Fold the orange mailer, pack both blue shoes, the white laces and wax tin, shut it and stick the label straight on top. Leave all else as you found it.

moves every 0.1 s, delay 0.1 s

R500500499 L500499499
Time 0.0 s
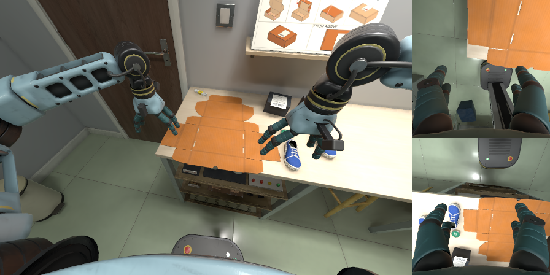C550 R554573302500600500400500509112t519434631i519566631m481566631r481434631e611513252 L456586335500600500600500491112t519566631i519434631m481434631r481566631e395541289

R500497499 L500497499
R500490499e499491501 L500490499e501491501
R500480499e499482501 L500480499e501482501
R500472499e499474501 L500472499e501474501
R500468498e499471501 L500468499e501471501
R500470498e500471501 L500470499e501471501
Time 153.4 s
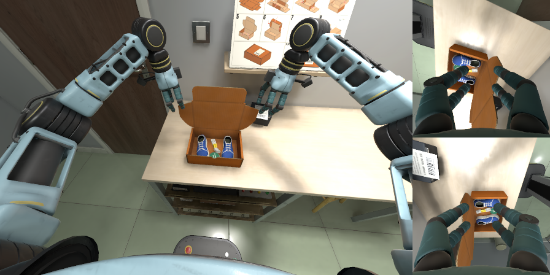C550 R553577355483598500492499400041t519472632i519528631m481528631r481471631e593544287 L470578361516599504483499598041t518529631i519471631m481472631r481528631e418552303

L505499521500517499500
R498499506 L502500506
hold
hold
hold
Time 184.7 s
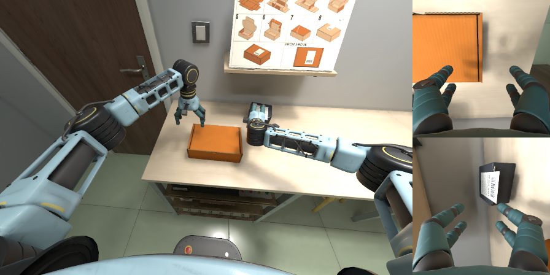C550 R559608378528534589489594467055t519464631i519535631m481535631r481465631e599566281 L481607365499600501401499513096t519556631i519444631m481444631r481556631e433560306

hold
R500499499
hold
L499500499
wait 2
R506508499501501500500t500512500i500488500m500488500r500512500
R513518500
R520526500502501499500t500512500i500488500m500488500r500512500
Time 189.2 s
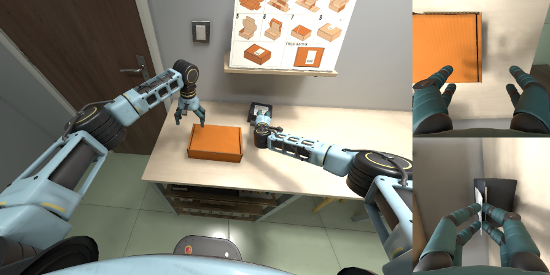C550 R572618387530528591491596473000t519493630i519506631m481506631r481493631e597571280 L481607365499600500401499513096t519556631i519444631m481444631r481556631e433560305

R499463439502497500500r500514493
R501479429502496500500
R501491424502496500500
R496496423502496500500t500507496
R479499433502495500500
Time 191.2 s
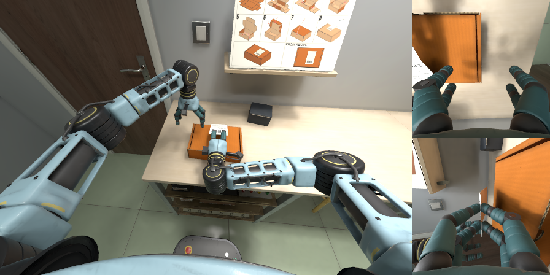C550 R512607344512521597497598480000t519493630i519505631m481506631r481494631e580579286 L481607365499600500401499513096t519556631i519444631m481444631r481556631e433560306

hold
hold
R500506499e499499501
R501512499
R501516498497500500500
R501517497494500500500
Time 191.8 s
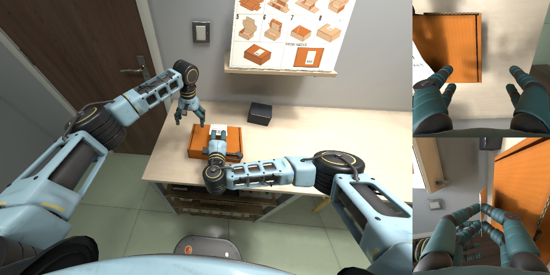C550 R512608344511521597497598479000t519493630i519505631m481506631r481494631e580579287 L481607365499600500401499513096t519556631i519444631m481444631r481556631e433560306

R500515496488500501500
R500513496484500502500
R500510496480500502500
R500508496479500502500 L502500499
R500506497478500502500 L513502497
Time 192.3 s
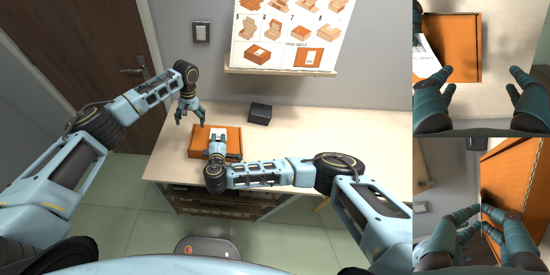C550 R512614343511535593496594465000t519493630i519505631m481506631r481494631e581580286 L481607365499600500401499513096t519556631i519444631m481444631r481556631e433560306

R500504498478500503500 L525506496500499500500
R500502500478500503500 L535508494
R501501501478500503500 L539511494
R501501501478500503500 L537517494
R500500502479500502500 L531523495
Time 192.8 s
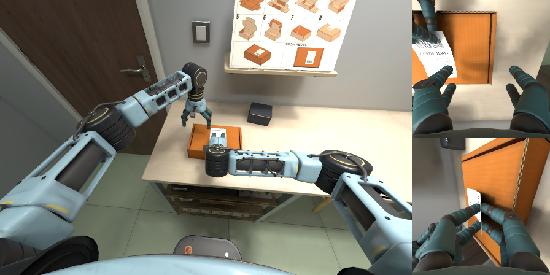C550 R512617343509561578493579439000t519493630i519505631m481506631r481494631e582578286 L490610364498600500401498512096t519556631i519444631m481444631r481556631e440561306

R500500501485500502500 L521527496
L512527497
L505524497
L502520498
L500512498
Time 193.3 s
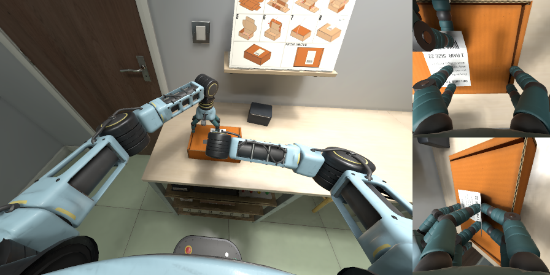C550 R512618343508575565491566425000t519493630i519505631m481506631r481494631e581577287 L498619363498600500401498512096t519556631i519444631m481444631r481556631e448564305

hold
hold
hold
R500497500499500500500t500505498i500491496m500489495r500511495
R500496501t500502500i500497499m500496499r500504499
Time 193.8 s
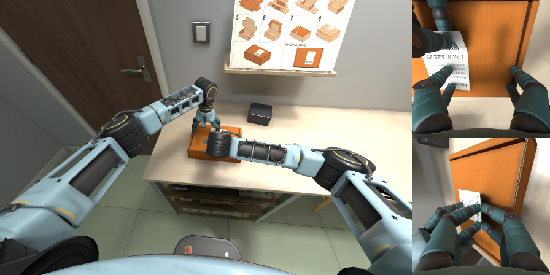C550 R512618344508575565491566425000t519493630i519505631m481506631r481494631e582577288 L499621363500600501401500512096t519556631i519444631m481444631r481556631e448566306

R500495502499501500500t500499500i500501500m500501500r500499500
R501495502499501500500t500497500i500503500m500503500r500497500 Lm500501501
Rt500495499i500505499m500505499r500495499 Lt499500500
Rt500487500i500516499m500515499r500486500
R500498500t500490501i500513500m500515499
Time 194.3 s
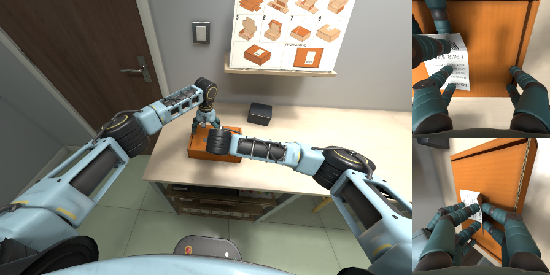C550 R513617344508576564491565424005t519488630i519510631m481512632r481490631e581576288 L499621363501600501401500512096t519556631i519444631m481444631r481556631e448566306

Rt500493501m500513498 Lr500499501
Ri500503500
hold
R500499497499500500500
R500498496494500501500m500501500
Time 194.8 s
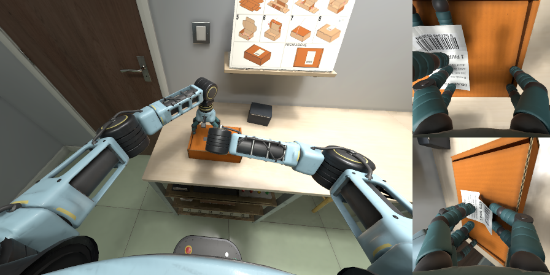C550 R513616345509576564490565424026t519479631i519522631m481525630r481479631e581576288 L499621363500600501401500512096t518556631i519444631m481444631r481556631e448566306

R499499496488500502500m500500501 Lt500499500m500502501
R499499495483499503500m500499500
R499499495481499503500m500498500 Li500501501
R500500495481500503500m500496500
R500500494481500502500 Lm500502502
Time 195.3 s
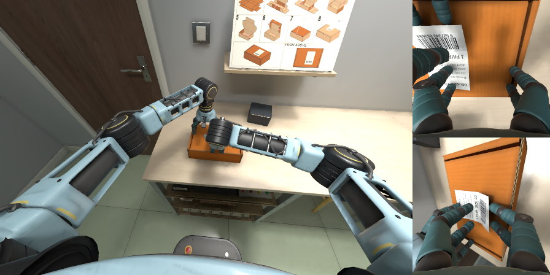C550 R512617343506586550489551414026t519479631i519522631m481524630r481479631e580575289 L499621363500600501401500512095t518556631i519444631m481444631r481556631e448566306

R500499493481500502500 Lr500499500
R499496491481500502500 Li500501500
R499493491482500502500 Lt501500500
R499489492485500502500
R500485493488500502500
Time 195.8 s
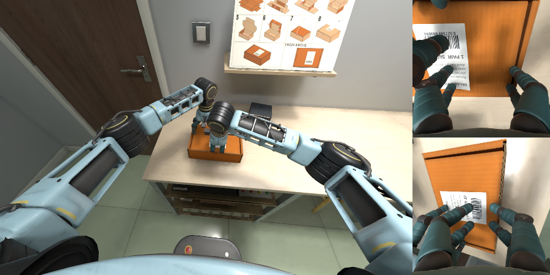C550 R512616340504595530488530405026t519479631i519521631m481522631r481479631e578574291 L499621364501600501401501512095t519556631i519444631m481444632r481556631e448566306

R500483494491500501500
R500486496494500501500 Lm500503500
hold
Lt499500500
L500506499499499502500
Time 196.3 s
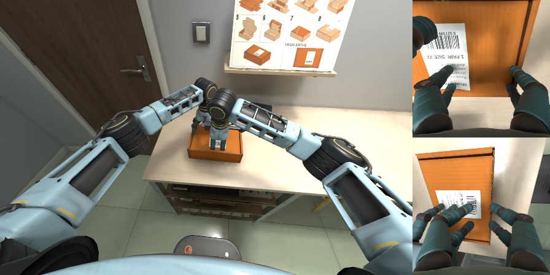C550 R512611337502598518488518402026t519479631i519521631m481521631r481479631e576572292 L499621363501600501401501512095t519556631i519444631m481444631r481556631e448566306

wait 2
R500500500 Lr500499500
hold
L499506499i500500499
R501501501
hold
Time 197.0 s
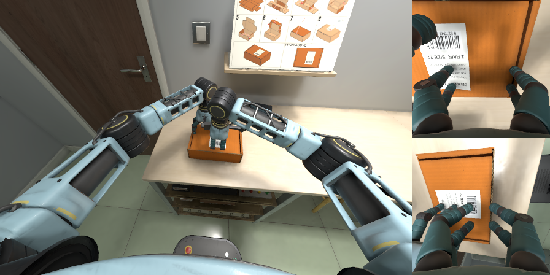C550 R512610337502598517488518402026t519479631i519521631m481521631r481479631e576572292 L499621363501600501401501512095t518556631i519445631m481444631r481556631e448566306

Li500499500
hold
Lt500499501i500500501m500503502
hold
hold
R501499503495500501500 L487489500
